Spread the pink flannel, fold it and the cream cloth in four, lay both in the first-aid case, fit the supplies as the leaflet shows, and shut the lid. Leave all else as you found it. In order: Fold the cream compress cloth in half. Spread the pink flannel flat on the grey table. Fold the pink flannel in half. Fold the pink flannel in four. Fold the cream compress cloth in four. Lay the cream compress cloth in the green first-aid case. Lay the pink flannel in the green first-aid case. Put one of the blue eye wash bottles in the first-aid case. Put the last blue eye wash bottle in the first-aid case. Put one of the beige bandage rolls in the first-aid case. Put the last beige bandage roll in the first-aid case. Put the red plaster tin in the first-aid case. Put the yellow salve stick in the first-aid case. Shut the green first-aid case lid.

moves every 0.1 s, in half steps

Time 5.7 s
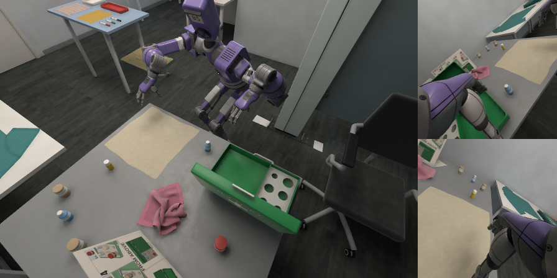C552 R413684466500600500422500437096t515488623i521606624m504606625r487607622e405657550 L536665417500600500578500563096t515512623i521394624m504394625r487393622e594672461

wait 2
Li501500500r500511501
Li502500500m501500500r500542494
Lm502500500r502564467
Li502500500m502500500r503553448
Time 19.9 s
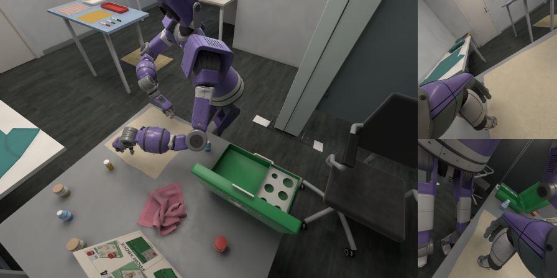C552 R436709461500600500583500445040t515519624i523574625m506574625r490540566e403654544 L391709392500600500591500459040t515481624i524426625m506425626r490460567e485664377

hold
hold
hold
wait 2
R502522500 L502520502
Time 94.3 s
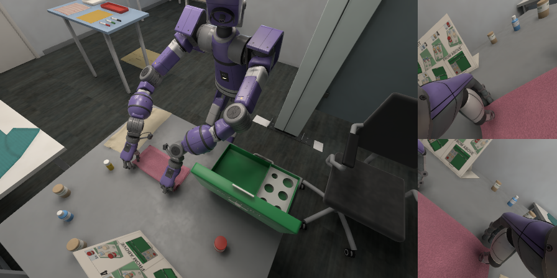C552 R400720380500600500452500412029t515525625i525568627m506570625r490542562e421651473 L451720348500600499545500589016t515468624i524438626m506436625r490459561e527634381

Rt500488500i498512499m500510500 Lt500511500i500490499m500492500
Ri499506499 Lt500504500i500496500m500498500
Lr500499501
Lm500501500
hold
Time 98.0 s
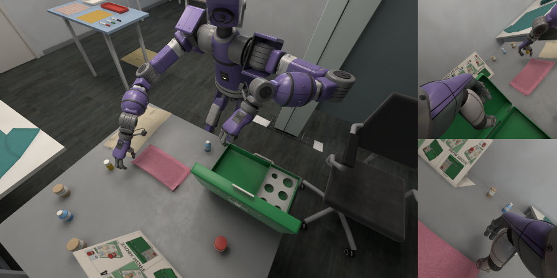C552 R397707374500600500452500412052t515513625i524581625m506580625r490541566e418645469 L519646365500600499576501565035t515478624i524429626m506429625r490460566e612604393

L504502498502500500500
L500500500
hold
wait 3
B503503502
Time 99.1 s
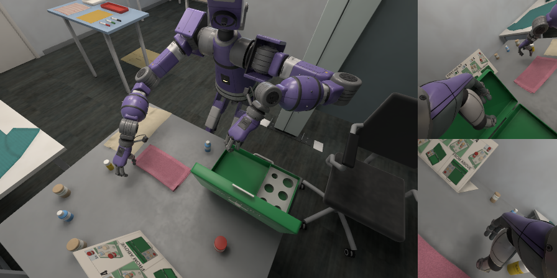C552 R402707361500600500455500411052t515513625i524581625m506580625r490541566e421645457 L525646356500600500574500567035t515478624i524429626m506429625r490460566e617604388

B516516512
B508508506
hold
hold
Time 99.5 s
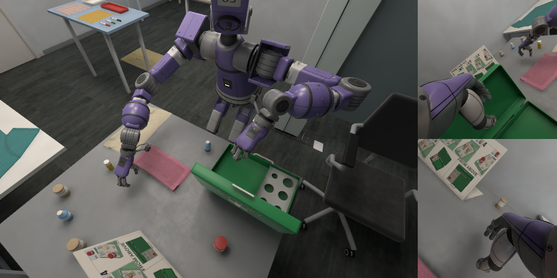C552 R407707352500600500457500410052t515513625i524581625m506580625r490541566e422645448 L529646349500600500572500569035t515478624i524429626m506429625r490460566e620604383

hold
hold
hold
hold
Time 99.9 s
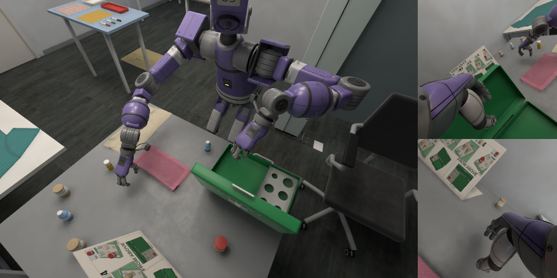C552 R406707353500600500457500410052t515513625i524581625m506580625r490541566e422645449 L529646350500600500573500569035t515478624i524429626m506429625r490460566e620604384

hold
R507500505500490500500
R513500510500480500500
R518500516500472500500
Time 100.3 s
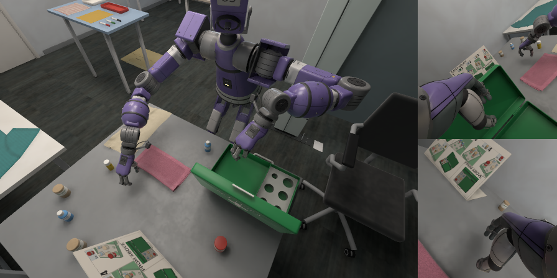C552 R408707354500600500464500407052t515513625i524581625m506580625r490541566e421645450 L529646350500600500573500569035t515478624i524429626m506429625r490460566e620604384

R520500518500468500500
R521500520500466500500
R523500519500466500500
R523502519500466498500
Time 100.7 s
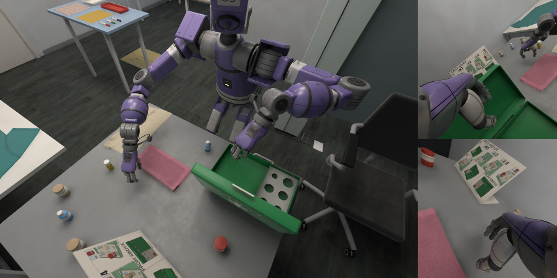C552 R413707358499600500491500400052t515513625i524581625m506580625r490541566e418645455 L529646350500600500573500569035t515478624i524429626m506429625r490460566e620604384

R523500519500466498500
R523500519500464500500
R523500519500464500500
R521502520500466498500
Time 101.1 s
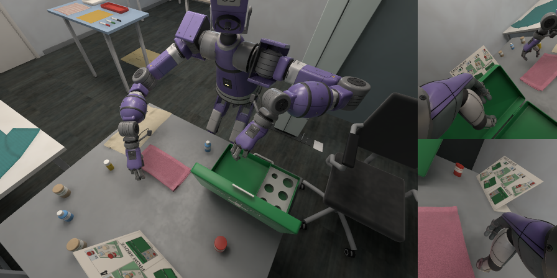C552 R418707362500600499516500401052t515513625i524581625m506580625r490541566e417645458 L529646350500600500573500569035t515478624i524429626m506429625r490460566e620604384

R521500520500466498500
R523500519500464500500
R522500517500466500500
R522502517502466500500
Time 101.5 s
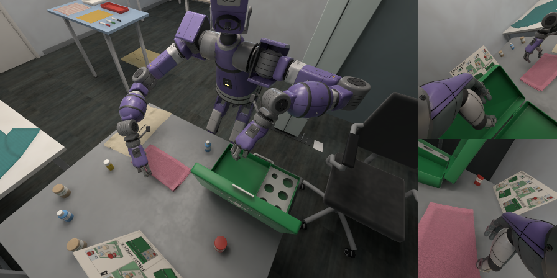C552 R422707367500600499541499409052t515513625i524581625m506580625r490541566e416645460 L529646350500600500573500569035t515478624i524429626m506429625r490460566e620604384

R521502520502466500500e498496498
R521500520500466500500e498496498
R521500520500466500500e502498498
R523500519500466500500
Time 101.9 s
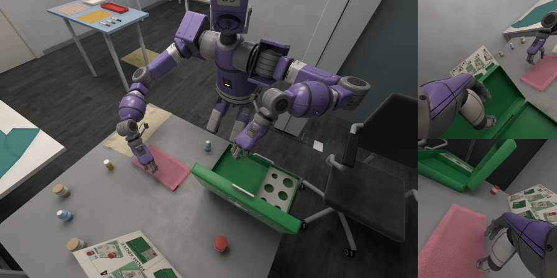C552 R427707371500600500563500422052t515513625i524581625m506580625r490541566e416645459 L529646350500600500573500569035t515478624i524429626m506429625r490460566e620604384

R523502519500466500500
R523500519500466500500
R520500518502466500500
R518500514502472500500
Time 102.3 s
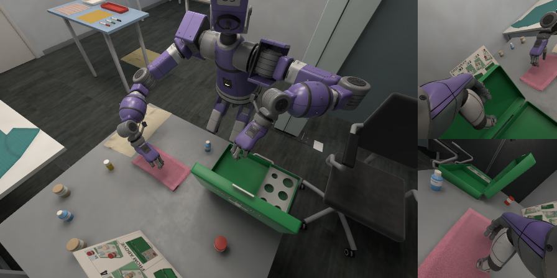C552 R431708374500600500579500439052t515513625i524581625m506580625r490541566e417645458 L529646350500600500573500569035t515478624i524429626m506429625r490460566e620604384

R513500510500480498500
R507500507500488500500
hold
hold
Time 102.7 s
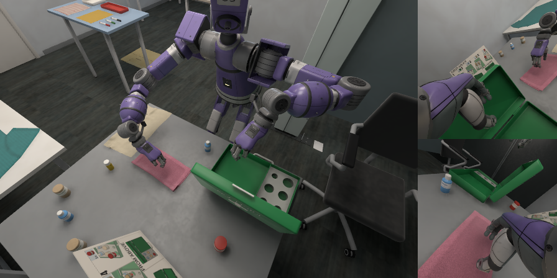C552 R433708376500600500585500447052t515513625i524581625m506580625r490541566e418645457 L529646350500600500573500569035t515478624i524429626m506429625r490460566e620604384

hold
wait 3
R504522501
R509542505
R511552507
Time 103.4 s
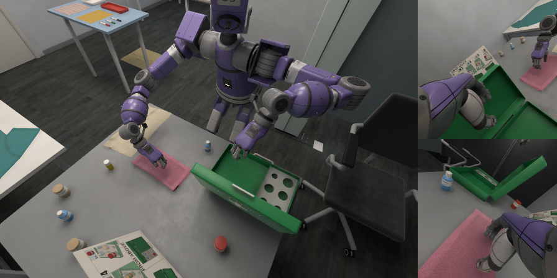C552 R434712376500600500585500447052t515513625i524581625m506580625r490541566e419647457 L529646350500600500573500569035t515478624i524429626m506429625r490460566e620604384

R509550505
R506542503
R502528502
R500514500
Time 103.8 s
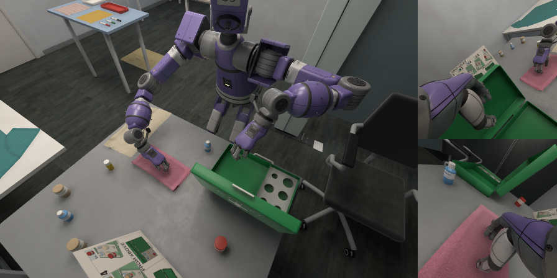C552 R435721377500600500585500447052t515513625i524580625m506580625r490541566e422651456 L529646350500600500573500569035t515478624i524429626m506429625r490460566e620604384

hold
Rt500501500
Rm500501500
hold
hold
Ri499500501
Rt500502500m500501501
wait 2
Rt500506500i500494499m500495500
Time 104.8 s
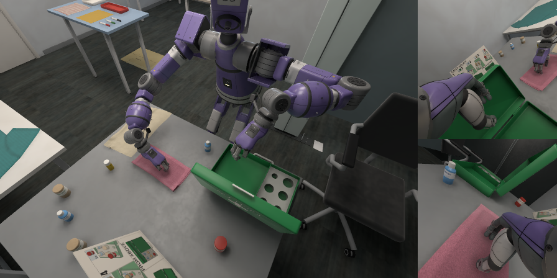C552 R435721377500600499585500447052t515513624i523580626m506580625r490541566e422651456 L529646350500600500573500569035t515478624i524429626m506429625r490460566e620604384

Rt500505500
Rt500505500m500495500
Rt500505500i500495500m500495500
Rm500495500
